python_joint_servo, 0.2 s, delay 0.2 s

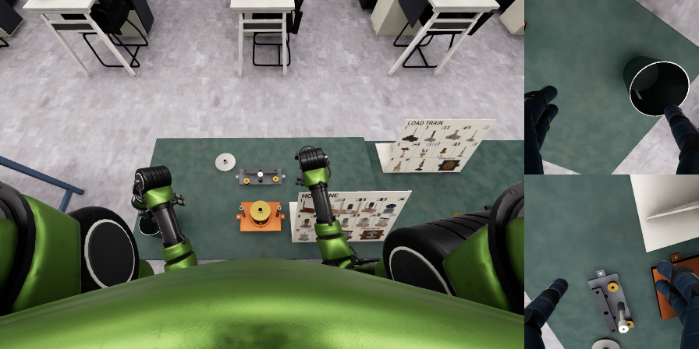R joints -11 -9 115 -16 -68 -156, 461 -173 181, 0 0 -100, -98 20 0, 102, tips 0 -60 145, 12 59 147, -12 59 147. L joints 21 -19 128 -42 -107 -100, 287 376 213, 1 0 -100, -42 91 0, 124, tips 0 71 145, 12 -69 147, -12 -70 147. Torso joints 805. Base. Head 0 66. Camera 92 0 968, 41 0 -91, 0 -100 0
right.servo_j([-0.196, -0.163, 2.000, -0.271, -1.191, -2.727])
right.gripper.move(0.102)
right.move_thumb(0.000, -0.060, 0.145)
right.move_index(0.012, 0.059, 0.147)
right.move_middle(-0.012, 0.059, 0.147)
left.servo_j([0.372, -0.326, 2.233, -0.729, -1.865, -1.739])
left.gripper.move(0.124)
left.move_thumb(0.000, 0.071, 0.145)
left.move_index(0.012, -0.069, 0.147)
left.move_middle(-0.012, -0.070, 0.147)
torso.move(0.805)
base.move(0.000, 0.000, 0.000)
head.move(-0.002, 1.149)

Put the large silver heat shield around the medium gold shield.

right.gripper.move(0.103)
left.servo_j([0.608, -0.244, 2.156, -0.746, -1.938, -1.670])
left.gripper.move(0.123)
left.move_index(0.012, -0.069, 0.146)
